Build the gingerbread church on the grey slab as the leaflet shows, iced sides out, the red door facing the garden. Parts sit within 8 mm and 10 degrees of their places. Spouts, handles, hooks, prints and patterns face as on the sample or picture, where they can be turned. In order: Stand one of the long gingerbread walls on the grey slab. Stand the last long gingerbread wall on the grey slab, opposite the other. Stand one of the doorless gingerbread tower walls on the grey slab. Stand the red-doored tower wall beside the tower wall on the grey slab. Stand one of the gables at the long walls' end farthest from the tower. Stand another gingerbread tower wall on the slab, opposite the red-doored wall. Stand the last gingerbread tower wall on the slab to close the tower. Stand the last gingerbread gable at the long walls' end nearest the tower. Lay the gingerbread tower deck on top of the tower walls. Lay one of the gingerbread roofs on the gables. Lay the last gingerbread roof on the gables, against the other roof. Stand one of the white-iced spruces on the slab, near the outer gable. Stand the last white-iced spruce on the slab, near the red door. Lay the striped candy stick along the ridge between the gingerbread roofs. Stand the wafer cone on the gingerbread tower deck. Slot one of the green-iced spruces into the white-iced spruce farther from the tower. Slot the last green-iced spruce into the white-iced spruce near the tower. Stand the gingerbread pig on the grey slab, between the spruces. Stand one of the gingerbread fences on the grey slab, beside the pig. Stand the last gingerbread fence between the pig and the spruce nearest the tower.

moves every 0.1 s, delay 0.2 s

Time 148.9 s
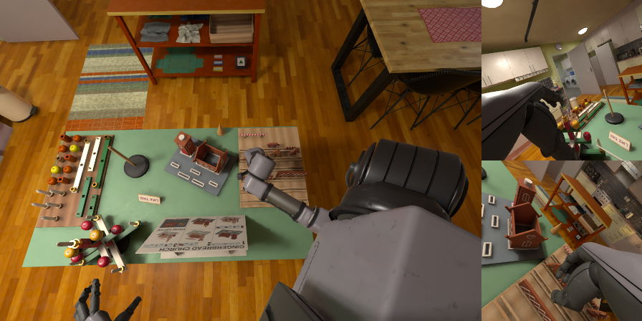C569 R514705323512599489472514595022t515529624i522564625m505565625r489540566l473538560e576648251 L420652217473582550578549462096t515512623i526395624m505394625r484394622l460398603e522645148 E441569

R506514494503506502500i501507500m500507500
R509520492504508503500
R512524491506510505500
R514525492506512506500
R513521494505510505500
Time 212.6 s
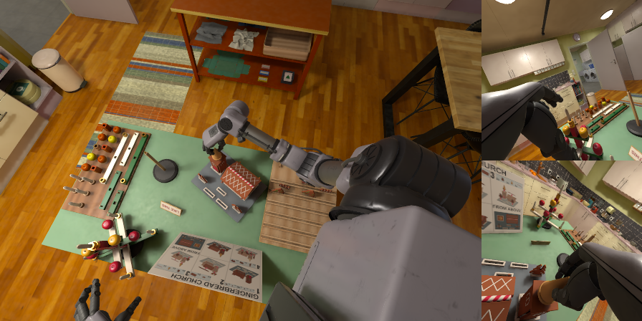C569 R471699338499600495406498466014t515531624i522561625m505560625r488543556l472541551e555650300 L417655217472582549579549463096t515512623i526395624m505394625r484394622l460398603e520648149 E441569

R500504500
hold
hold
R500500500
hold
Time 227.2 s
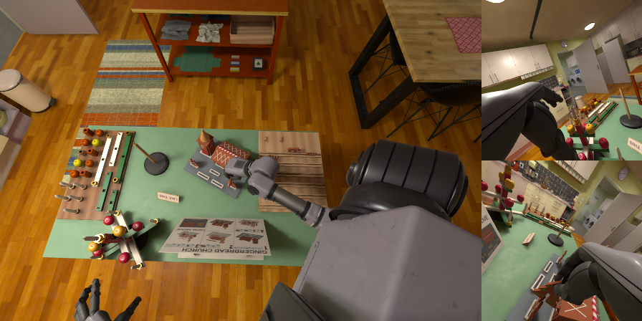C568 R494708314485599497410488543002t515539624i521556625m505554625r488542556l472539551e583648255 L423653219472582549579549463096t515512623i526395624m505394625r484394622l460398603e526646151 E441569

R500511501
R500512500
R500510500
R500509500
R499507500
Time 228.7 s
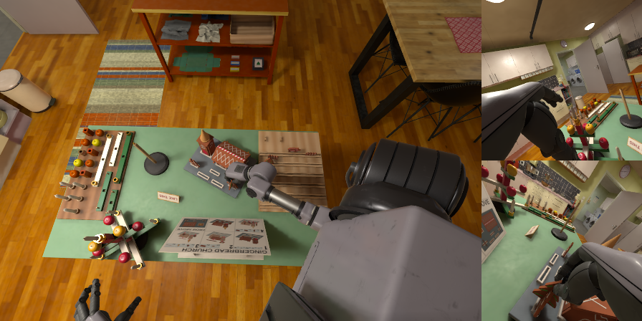C568 R493722314485599497410488543002t515539624i521556625m505554625r488542556l472539551e580649257 L423653219472582549579549463096t515512623i526395624m505394625r484394622l460398603e526646151 E441569

hold
hold
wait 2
Rt501506498i500497499m500496498r500501500l500501500
R501500499t500501500i500499500m500499500r500500499l500500499
Rt500499500i500501500m500501500r500499500l500499500
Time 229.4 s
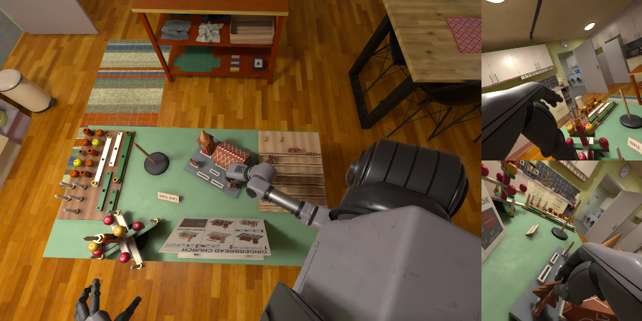C568 R493723314485599497410488543002t515539624i521556625m505554625r488542556l472539551e580649258 L423653219472582549579549463096t515512623i526395624m505394625r484394622l460398603e526646151 E441569

Rr500499500l500499500
Rt500499500i500501500m500501500
Ri500502500m500501500
R500497500t500495500i500505500m500506500r500500501l500500501
R500492500t500495500m500507500r500499505l500499504
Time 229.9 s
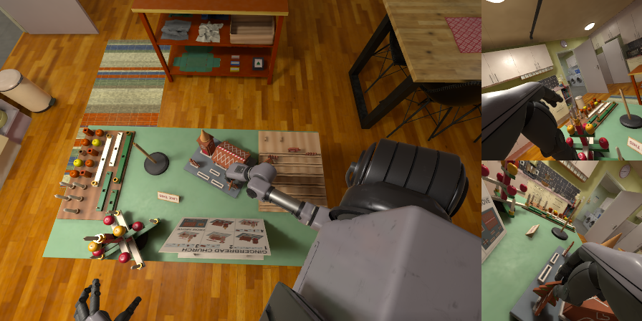C568 R494723314485599497410488543006t515536624i521558625m505556626r488541556l473539551e580649257 L423653219472582549579549463096t515512623i526395624m505394625r484394622l460398603e526646151 E441569

R500485500r500499506l500499506
R501480501m500502500r500499506l500500506
R503480503500503500500r500500505l500500504
R506481505499506499500l500500503
R510484509499511499500r500500502
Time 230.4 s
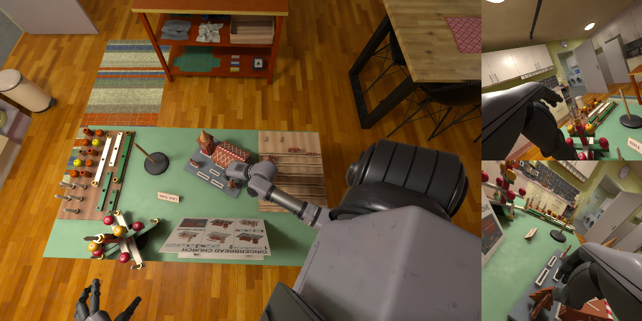C568 R494716314485599497411488543016t515532624i522562625m505563626r489540563l473538557e582649256 L423653219472582549579549463096t515512623i526395624m505394625r484394622l460398603e526646151 E441569

R514485514498515499500t500499500i500501500m500501500r500500501
R517486519498517499500t500497500i500503500m500502500
R518486522497518498500
R520489525497519498500
R522493526497520498500
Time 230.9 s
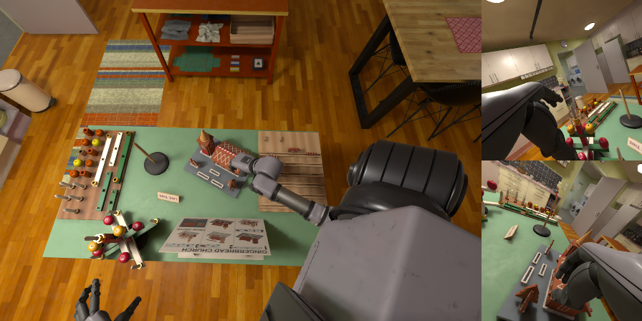C568 R501708321486599497423491563020t515530624i522564625m505564626r489540566l473538559e586647256 L423653219472582549579549463096t515512623i526395624m505394625r484394622l460398603e526646151 E441569

R525499524497520498500
R528502523498520498500
R531505520498520499500
R534508518498520500500
R536511516499520500500
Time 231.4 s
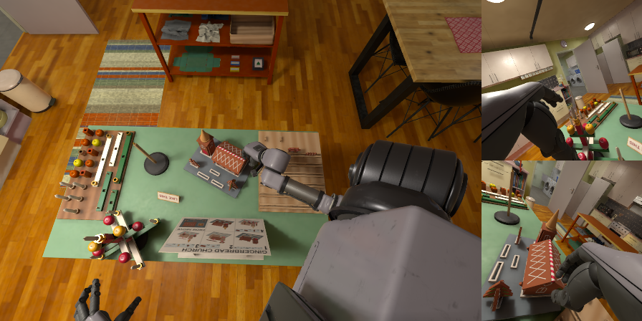C568 R514706334488599496450497587022t515529624i522565625m505565626r489540566l473538559e594645265 L423653219472582549579549463096t515512623i526395624m505394625r484394622l460398603e526646151 E441569

R538515514499520500500
R535517512499519501500
R532519511499519501500
R524519509500516500500
R517518506500512500500
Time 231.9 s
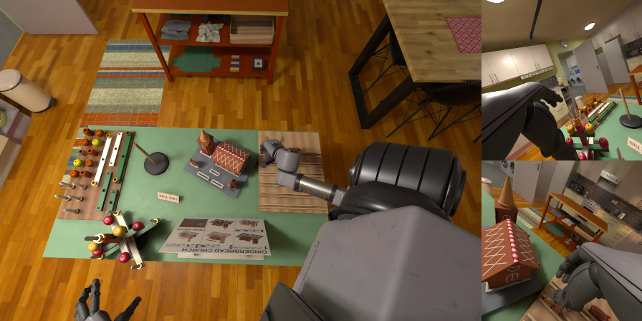C568 R532713342486599498483500599022t515528624i522565625m505565626r489540566l473538559e605640271 L423653219472582549579549463096t515512623i526395624m505394625r484394622l460398603e525646151 E441569

R509514504500507500500
R504511502500504499500
hold
hold
hold
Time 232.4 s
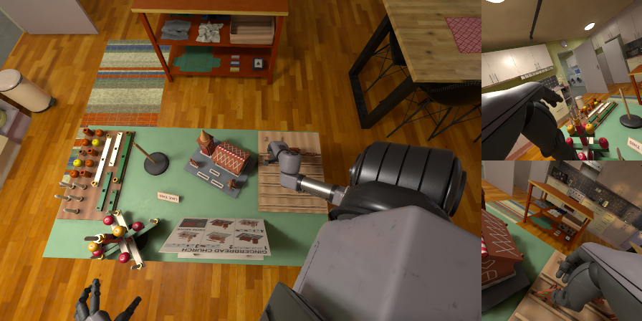C568 R539721344486599500500500600022t515528624i522565625m505565626r489540566l473538559e604640272 L423653219472582549579549463096t515512623i526395624m505394625r484394622l460398603e526646151 E441569

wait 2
R501505500
R502509500t500503500i500498500m500498500
R502513499t500504499i500499500m500498499
R501515499t500508498i500497499m500496498r500500499l500500499
R500513500t500502500i500497500m500497500r500500501l500499500
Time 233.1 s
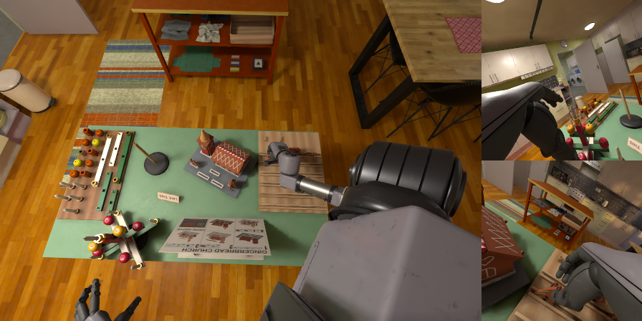C568 R539723344486599500500500600020t515530624i522564625m505564626r489540566l473538559e603641272 L423653219472582549579549463096t515512623i526395624m505394625r484394622l460398603e526646151 E441569

R500509500t500502500i500496500m500496500
R500504500t500501501m500496501r500500501l500500501
Rt500503501i500495500m500495500
Ri500496500m500495500
Rt500504500i500495500m500495500
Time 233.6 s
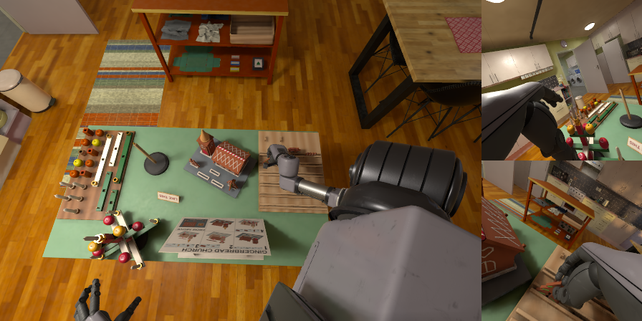C568 R539728344486599500500500600010t515535624i522560625m505558625r489540566l473537560e600643271 L423653219472582549579549463096t515512623i526395624m505394625r484394622l460398603e526646151 E441569

Rt500506500i500495500m500495500
Rt500501500i500495500m500500499
R501497500t500504499i500499500m500498499
R500493500t501509497i500498499m500496498r500500498l500500498
R500487500t501514495i500496497m500493497r500500497
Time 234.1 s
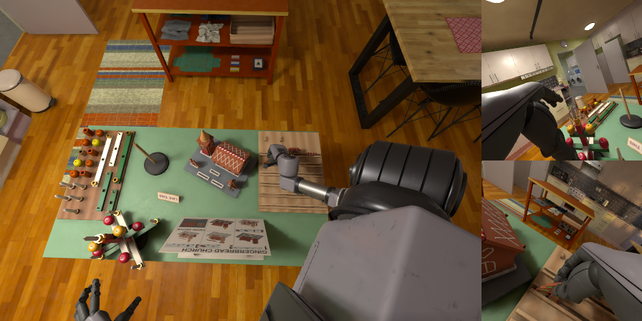C568 R539728344486599500500500600004t515536626i521555626m505554626r489540566l473538560e600643271 L423653219472582549579549463096t515512623i526395624m505394625r484394622l460398603e526646151 E441569

R499482501500499500500t502514495i500494497r500500497l500500497
R496475503500498500500t501514495i499493497m500492496r500500497
R490468505500496500500m500492497r500500497l500500498
R482461506499493499500r500500497l500500498
R474457506498491498500r500500497l500500498
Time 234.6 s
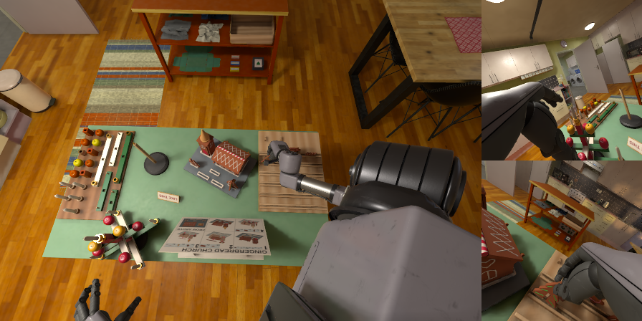C568 R538719345486599500498500600002t515538624i521556625m505554626r489540562l473538557e604640272 L423653219472582549579549463096t515512623i526395624m505394625r484394622l460398603e526646151 E441569

R467457506499489497500
R463460505500487498500r500501497l500501498
R459465502501486499500
R456469500501485500500
R452475496500485501500t501513496r500501499l500501498
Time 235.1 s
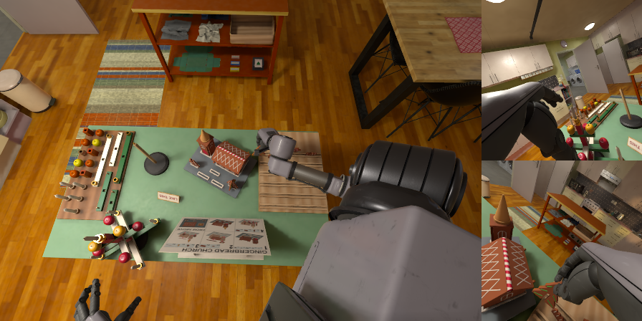C568 R523698347490599497479501598001t515538624i521556625m505553626r488541558l473538554e603641279 L423653219472582549579549463096t515512623i526395624m505394625r484394622l460398603e526646151 E441569

R450482494499484502500
R448490493499484502500
R447495493500484502500
R445501493501483502500
R446505493501483502500
